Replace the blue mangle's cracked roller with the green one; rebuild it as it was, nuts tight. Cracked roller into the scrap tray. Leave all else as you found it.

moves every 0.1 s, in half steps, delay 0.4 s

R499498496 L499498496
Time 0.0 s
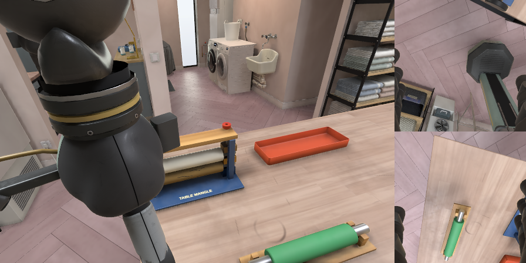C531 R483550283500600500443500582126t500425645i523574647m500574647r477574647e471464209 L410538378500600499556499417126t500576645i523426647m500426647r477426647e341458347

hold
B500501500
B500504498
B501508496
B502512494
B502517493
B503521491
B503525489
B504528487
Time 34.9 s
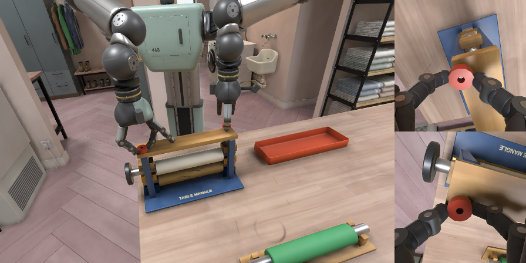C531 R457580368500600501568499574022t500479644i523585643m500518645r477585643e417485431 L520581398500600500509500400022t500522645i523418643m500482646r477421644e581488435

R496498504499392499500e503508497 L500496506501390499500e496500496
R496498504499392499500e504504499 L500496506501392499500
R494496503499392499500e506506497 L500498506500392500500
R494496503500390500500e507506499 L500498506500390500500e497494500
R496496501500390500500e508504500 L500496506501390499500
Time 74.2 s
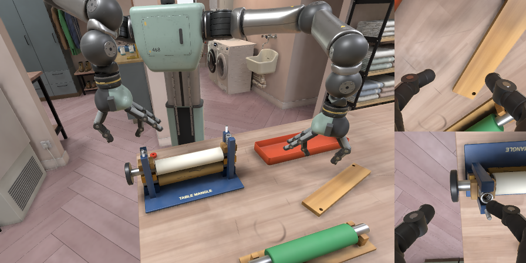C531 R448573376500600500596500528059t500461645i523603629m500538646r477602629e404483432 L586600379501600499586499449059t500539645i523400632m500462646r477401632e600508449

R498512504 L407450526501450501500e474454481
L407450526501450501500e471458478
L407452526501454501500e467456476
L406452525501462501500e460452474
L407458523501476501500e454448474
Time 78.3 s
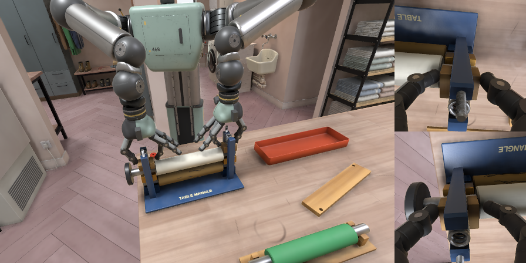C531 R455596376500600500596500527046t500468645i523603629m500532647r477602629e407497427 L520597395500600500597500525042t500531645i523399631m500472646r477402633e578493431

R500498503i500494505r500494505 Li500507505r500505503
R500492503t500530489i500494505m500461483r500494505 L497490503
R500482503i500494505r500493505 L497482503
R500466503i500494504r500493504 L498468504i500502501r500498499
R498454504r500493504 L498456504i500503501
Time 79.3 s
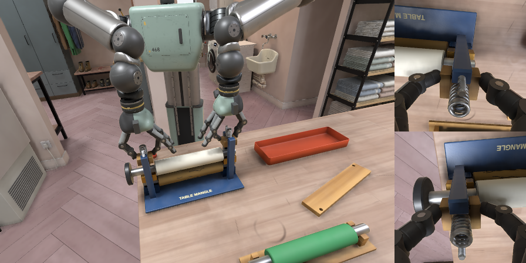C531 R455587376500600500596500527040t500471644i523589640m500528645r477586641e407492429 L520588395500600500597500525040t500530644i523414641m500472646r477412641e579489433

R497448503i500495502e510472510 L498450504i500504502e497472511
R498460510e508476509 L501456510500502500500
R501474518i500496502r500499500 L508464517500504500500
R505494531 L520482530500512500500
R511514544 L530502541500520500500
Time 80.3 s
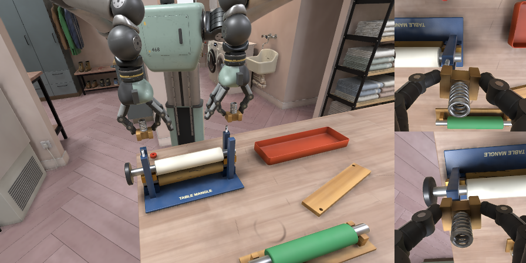C531 R458573383500600500596500527040t500471644i523579645m500529645r477578645e405482433 L526572402500600500599500513040t500530644i523422645m500472646r477411640e585482442

R517578569e503542486 L521600532499552499500
R515584563e509546486 L516602523499552499500e513572491
R513588559499500499500e515554486 L512600516500550500500e509578489
R512588549 L508590512500542500500e505564490
R509584536 L504574507499532499500e503556492
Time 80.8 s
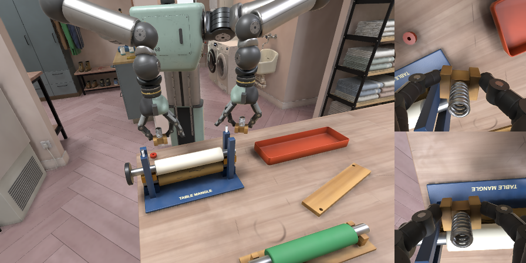C531 R464596405500600500596500527040t500471644i523579645m500529645r477578645e401494429 L538597416500600500592500462040t500530644i523422645m500472646r477411640e597497449

R502572523 L501556504499520499500e497546491
R499558514 L500544503499510499500
R500538506 L499530501499504501500
R498524504 L498522504499502501500
R497516503 L501516504
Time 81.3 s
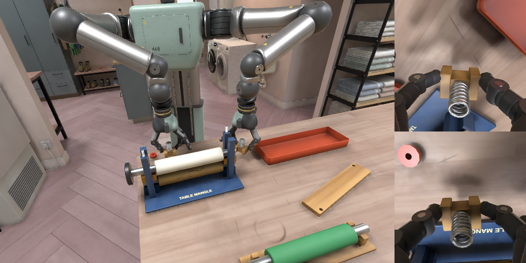C531 R467617415500600500596500527040t500471644i523579645m500529645r477578645e404506426 L540619418500600501574500433040t500530644i523422645m500472646r477411640e598512447

R499512501t500522493i500499500m500469489 L499510501t500478493m500532487
R499506501t500508498m500489497 L497506503t500493498m500512497
R498504504t500499500i500501500m500500501 L497504503t500501500m500500501
R498504504i500501500m500500501 Lm500499500
Rt500499500m500499500 L499504501
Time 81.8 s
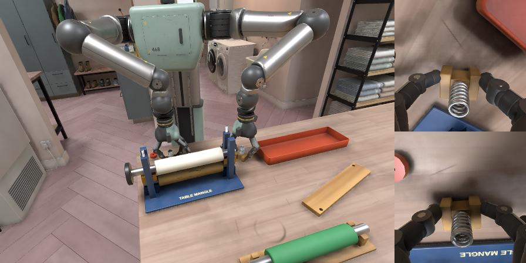C531 R467627416500600500596500527040t500471644i523578645m500529646r477578645e406514425 L540627418500600500572500431040t500530644i523422645m500472646r477411640e598517446

Rt500499500m500500499 Lt500500499m500499500
Rt500497500m500502499 Lt500502500m500498500
Rt500492500i500508496m500506500r500508496 Lt500507500i500492496m500493500r500495497
Rt500491500i500514492m500508500r500516491 Lt500509501i500486492m500492500r500494496
Rt500494500i500517489m500505500r500517490 Lt500506501i500483489m500494500r500489492
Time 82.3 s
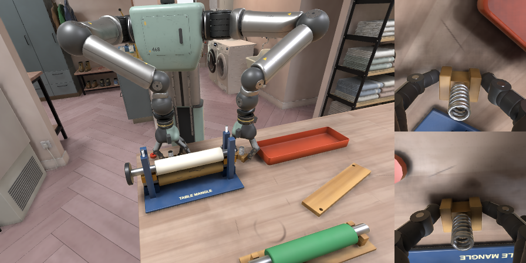C531 R467628416500600500596500527045t500469644i523579645m500531646r477578645e406515425 L540628418500600500572500431045t500532644i523422645m500469646r477411640e597518445

Ri500514490m500502500r500515490 Li500487491m500498500
Ri500510492m500500501r500510493 Li500489492r500493494
Ri500507495r500507495 L500492503i500492494
L500486503
L497478503i500497497r500496496
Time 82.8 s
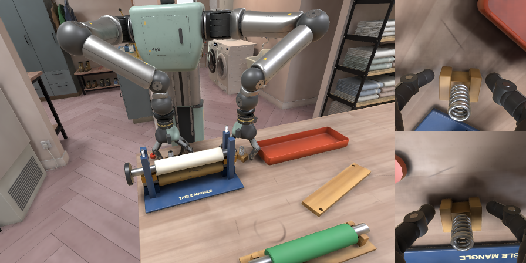C531 R467628416500600500596500527059t500461644i523595635m500538646r477595635e406515425 L540628418500600500572500431060t500539645i523406636m500462646r477403634e597518445

Rr500502498 L497474503
Ri500502498 L497476503
L497482503
Lr500493494
hold
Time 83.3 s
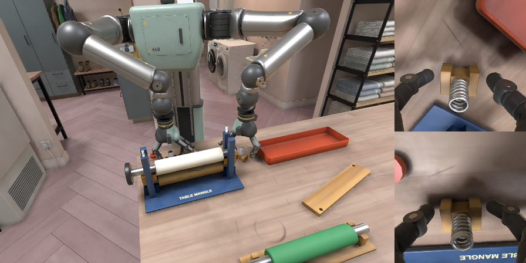C531 R467628416500600500596500527059t500461644i523601631m500538647r477600631e406515425 L540625418500600500572500431060t500540645i523399630m500462646r477402633e598517446

Lr500496496
hold
hold
Lt500505502i500504504m500495502r500503503
Lt500517503i500512510m500483503r500512509
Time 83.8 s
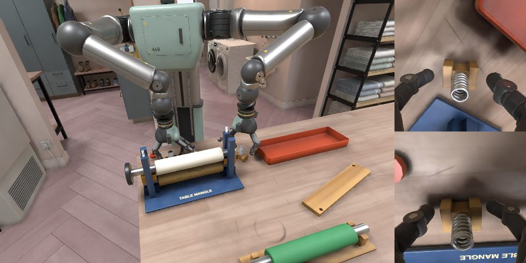C531 R467628416500600500596500527059t500461644i523601631m500538647r477601631e406515425 L540622418500600500572500431060t500540645i523398629m500462646r477397629e599515447

Lt500526502i500522515m500476502r500522515
Lt500529499i500524514m500471498r500525514
Li500518509
Lt500513497m500488498
Lt500507498
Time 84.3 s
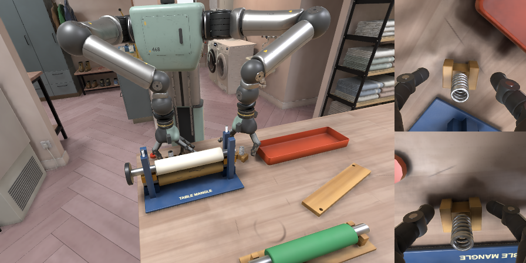C531 R467628416500600500596500527059t500461644i523601631m500538647r477601631e406515425 L540622418500600500572500431089t500553648i523408638m500447649r477408638e599515447

Lt500504499
L499496501t500500499i500502500m500502500r500503501
R499494501 L499486501t500495500i500505500m500506500r500506501
R499486501 L497474503t500491500i500508500m500508500r500509500
R497472503 L496456501500502500500t500490500i500510500m500509500r500511500
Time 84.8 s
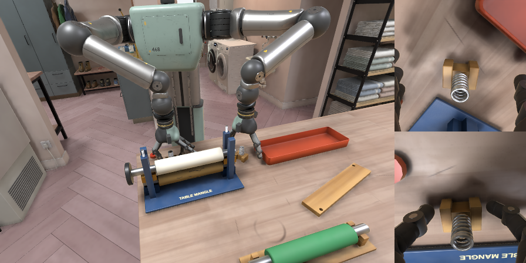C531 R467628416500600500596500527059t500461644i523601631m500538647r477601631e406515425 L540622418500600500572500431126t500575645i523426646m500426647r477426646e599515447

R497460503 L494438500500506500500t500490500i500510500m500510500r500511500
R493444498 L489420497500510500500t500492500i500511500m500510500r500510500e501464504
R487430495 L482408495500512500500t500493499i500511500m500510499r500511500
R474420483 L471400486500516500500t500494499i500511500m500510500r500511500e483446488
R459418473e463440516 L463404480500518500500t500494499i500511500m500511500r500511500e470426479
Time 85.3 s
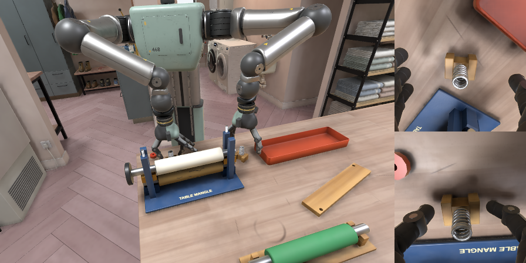C531 R467622416500600500596500527059t500461644i523601631m500538647r477601631e405511426 L540613418500600500570500429108t500564646i523438647m500438647r477439647e600512449

R443422463 L452408471501518499500t500493500i500510500m500511500r500509500e457420469
R434432458 L442418464501518499500t500492500i500505500m500504500r500504500e443422463
R427442453 L432436456500518500500t500491500i500504500m500504500r500503500e435428459
R425450449500502500500 L424450450500516500500t500496500i500501500m500501500r500500499e425444452
R421456448 L417466446500516500500t500495500i500505500m500506500r500505500e417462446
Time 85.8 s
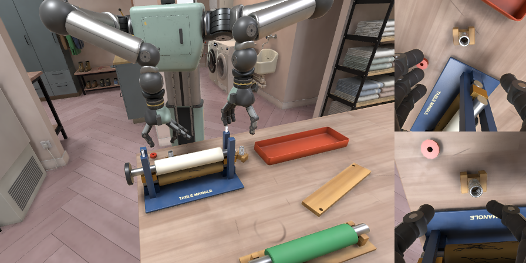C531 R459602410501600499596500527059t500461644i523601631m500538647r477601631e395496429 L532588413500600500559500419083t500555645i523454647m500454647r477455647e594496445

R420460449 L414478446500518500500t500501500i500501500m500501500r500501500e414476446
R418462447 L413488444499518501500t500497500e411486449
R421464448500502503500 L414498446499518501500t500497500i500501500m500501500r500501500e408492451
R420462446 L416510447499518501500t500486498i500506499m500507499r500507499
R421462448 L425522452497516500500t500499500i500499500m500499500r500499500
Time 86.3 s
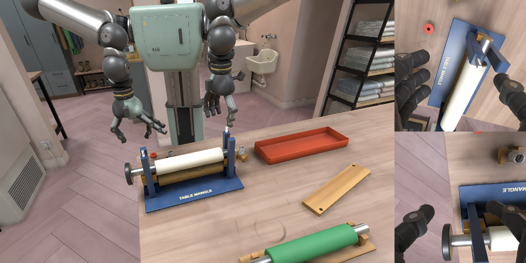C531 R438588396501600500596499527059t500461644i523601631m500538647r477601631e381488436 L511576399500600501545500411071t500548645i523459647m500459647r477459647e573482433

R423464449 L441538462497512500500t500499500i500498500m500498500r500498500
R427464453 L457550472499510501500t500503500i500496500m500496500
R438468459 L477556484499506501500
R452474466500502500500 L488556492499504501500
R468482478 L497544500
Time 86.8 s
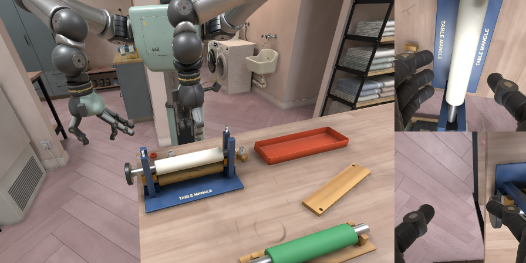C531 R416578381500600500597500526059t500461644i523601631m500538647r477601631e376484440 L489581385500600500531500405065t500543645i523460647m500460647r477460646e550483421

R481488488 L501526501
R492494497 L503512503
hold
hold
hold
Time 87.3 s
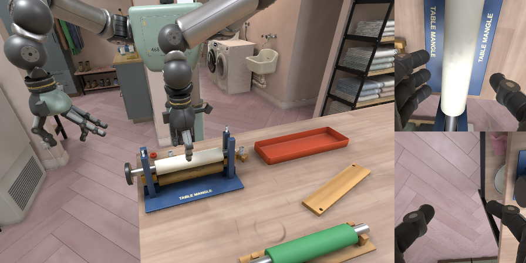C531 R404572372501600500597499525059t500461644i523601631m500538647r477601631e376483440 L485594382500600501527501404068t500544645i523458646m500458647r477458646e545491417

hold
hold
hold
R504498504 L503498503
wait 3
L497504506499502499500
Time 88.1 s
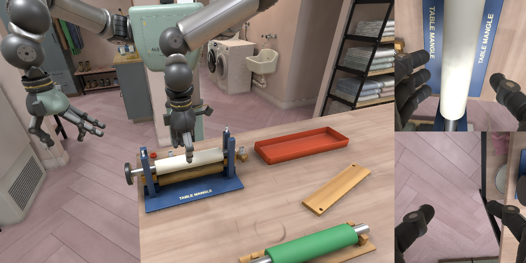C531 R403572372500600500597500525059t500461644i523601631m500538647r477601631e377483440 L485595382500600500527500404068t500544645i523458646m500458647r477458646e546491417

L494514508499504499500
R500500503 L494528508
L495538507500502500500
L498534504
L500524503
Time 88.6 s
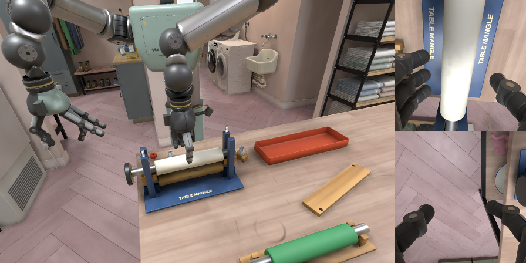C531 R404572372500600500597500525059t500461644i523601631m500538647r477601631e377483440 L485596383500600500526500403068t500544645i523458646m500458647r477458646e545492416

L501514501
L501510501t500498500i500502500m500502500r500502500
L500508503t500495500i500505500m500505500r500505500
L500506503t500491500i500509500m500509500r500509500
Lt500489500i500511500m500511500r500511500
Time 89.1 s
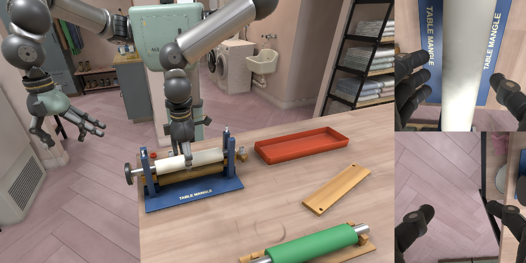C531 R404572372500600500597500525059t500461644i523601631m500538647r477601631e377483440 L484604384500600500525500403068t500544645i523458646m500458647r477458646e543497415

Lt500488500i500512500m500512500r500512500
Lt500489500i500511500m500511500r500510500
Lt500493498i500503499m500504499r500503499
Lt500482495i500507498m500507498r500508498
Lt500470489i500513496m500513496r500514496
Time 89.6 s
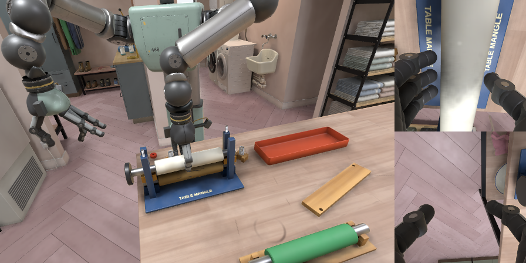C531 R404572372500600500597500525059t500461644i523601631m500538647r477601631e377483440 L484606384500600500525500403047t500534645i523469647m500469647r477470647e543498415

L501496501t500469488i500515496m500515496r500516496
L501490504t500469487i500517495m500518495r500519495
L501480504t500469488
L500464503
L500452503
L499444501
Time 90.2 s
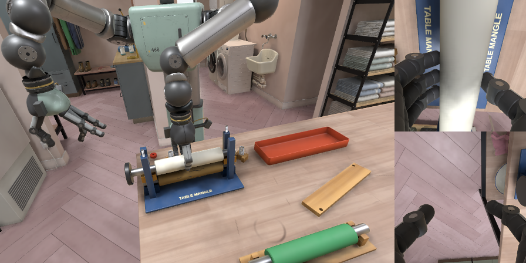C531 R404572372500600500597500525059t500461644i523601631m500538647r477601631e377483440 L484606383500600500525500403041t500530644i523472646m500471646r477471646e543497415

L498446504
L500446503
L500446503
L500444503
L500446503
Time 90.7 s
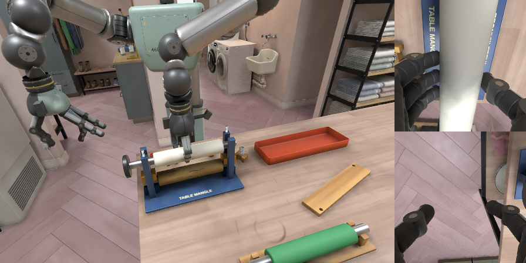C531 R404572372500600500597500525059t500461644i523601631m500538647r477601631e377483440 L484595383500600500525500403040t500530644i523472646m500472646r477471646e545491417

L500446503
L500446503
L510448502
L521450499e509470516
L543458496500498500500e519462523
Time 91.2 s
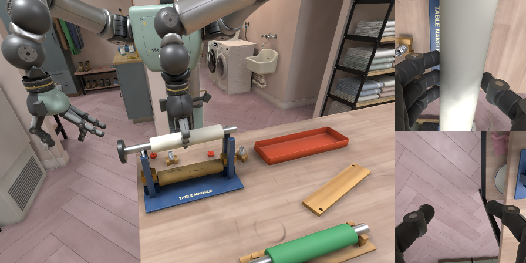C531 R404572372500600500597500525059t500461644i523601631m500538647r477601631e377483440 L484581384500600500525500403040t500530644i523472646m500472646r477471646e546484420

L563470491500496500500e532470525
L584486488500494503500e552492523
L601500485500492503500e563506521
L605510484499490501500e562514519
L607516483499490501500
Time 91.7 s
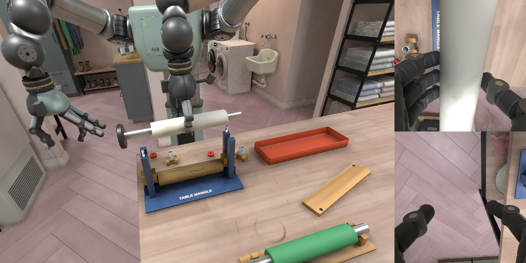C531 R404572372500600500597500525059t500461644i523601631m500538647r477601631e377483440 L491569382501600500526499403040t500530644i523472646m500472646r477471646e552475425

L605520484500490500500
L604522485500490500500
L598530485499490501500
L595538485497490500500
L590552488499490499500
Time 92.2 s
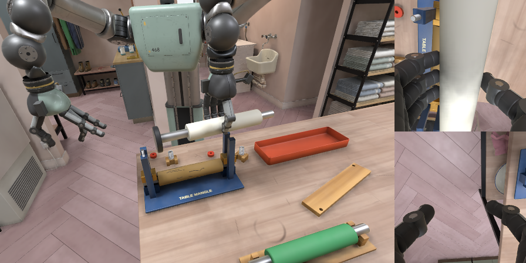C531 R404572372500600500597500525059t500461644i523601631m500538647r477601631e377483440 L518572377499600499534500406040t500530644i523472646m500472646r477471646e570479432

L581566487500490500500e530552500
L567580490499490501500e528570495
L551588493497490500500e521570494
L538594497497490500500e513572491
L527594497499492501500e506572489
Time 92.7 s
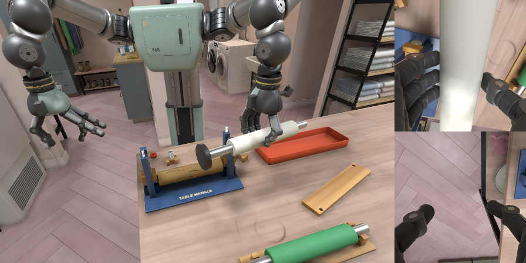C531 R404572372500600500597500525059t500461644i523601631m500538647r477601631e377483440 L545584372498600499543500410040t500530644i523472646m500472646r477472646e582490436

L516584499499494501500e495562486
L510572502499496499500
L503552503
L500536503
L497528503499498501500
